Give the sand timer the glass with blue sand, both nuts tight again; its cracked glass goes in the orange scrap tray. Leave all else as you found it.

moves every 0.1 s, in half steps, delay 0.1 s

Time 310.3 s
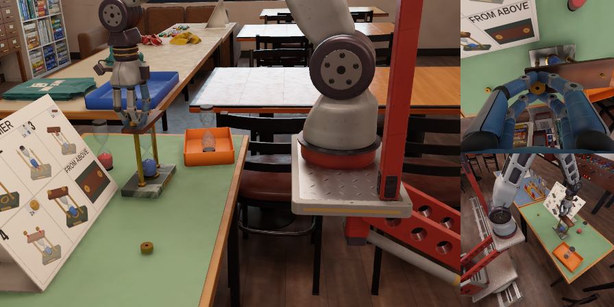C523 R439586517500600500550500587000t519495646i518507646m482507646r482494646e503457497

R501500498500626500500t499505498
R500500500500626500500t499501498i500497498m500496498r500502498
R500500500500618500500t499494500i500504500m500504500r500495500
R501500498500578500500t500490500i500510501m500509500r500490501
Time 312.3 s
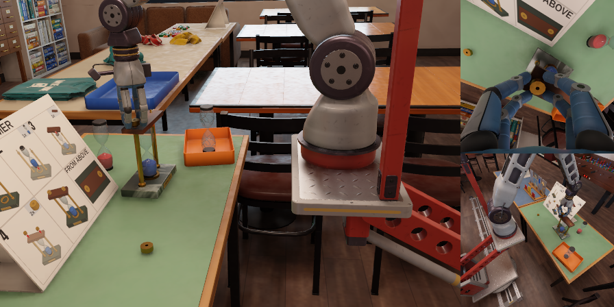C523 R439586517500600500444500583018t519483646i518517647m482517646r482483646e504457497

R500500500500374500500
R500500500500374500500
R500500500500374500500
R500500500500374500500
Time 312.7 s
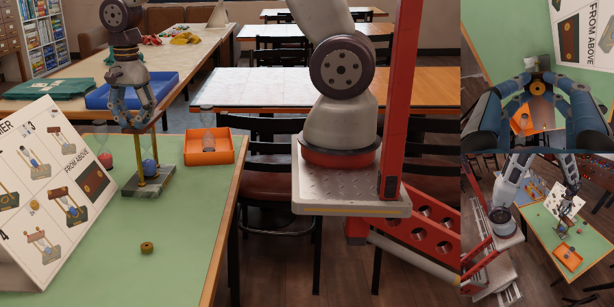C523 R439586517500600500400500508018t519483646i518517647m482517646r482483646e503457497

R500500500500374500500
R500500500500374500500
R500500500500374500500
R500500500500374500500i500498500r500501500
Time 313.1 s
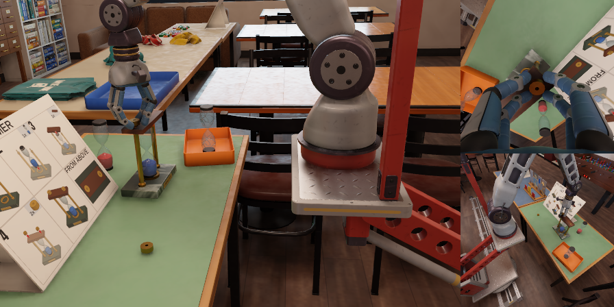C523 R439586517500600500432500427018t519483646i518517647m482517646r482483646e503457497

R500500500500374500500t500504500i500495500m500496500r500504500
R500500500500374500500
R500500500500374500500t500504500i500495500r500504500
R500500500502374501500t500504500i500495500m500496500r500504500
